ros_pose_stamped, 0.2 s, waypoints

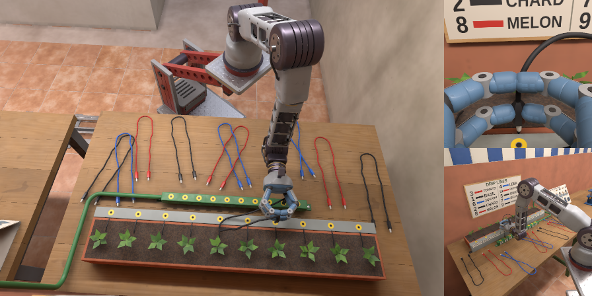R 801 -442 142, 65 -76 1, -76 -65 0, 0, tips 19 -6 128, 18 4 128, -18 11 133, -18 -11 133. Base. Camera 810 -716 939, -33 36 -87, 72 69 1
pose: {position: {x: 0.8009, y: -0.4422, z: 0.1419}, orientation: {x: 0.636, y: -0.297, z: 0.647, w: 0.298}}
gripper: {position: 0.0000}
thumb: {thumb_x: 0.0191, thumb_y: -0.0061, thumb_z: 0.1278}
index: {index_x: 0.0184, index_y: 0.0041, index_z: 0.1278}
middle: {middle_x: -0.0184, middle_y: 0.0106, middle_z: 0.1329}
ring: {ring_x: -0.0184, ring_y: -0.0108, ring_z: 0.1326}
base: {forward: 0.0000, left: 0.0000, turn_left: 0.000}

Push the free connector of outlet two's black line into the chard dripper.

pose: {position: {x: 0.7999, y: -0.4392, z: 0.1348}, orientation: {x: 0.636, y: -0.295, z: 0.647, w: 0.301}}
thumb: {thumb_x: 0.0179, thumb_y: 0.0096, thumb_z: 0.1168}
index: {index_x: 0.0184, index_y: -0.0193, index_z: 0.1081}
middle: {middle_x: -0.0184, middle_y: -0.0221, middle_z: 0.1041}
ring: {ring_x: -0.0184, ring_y: 0.0213, ring_z: 0.1048}
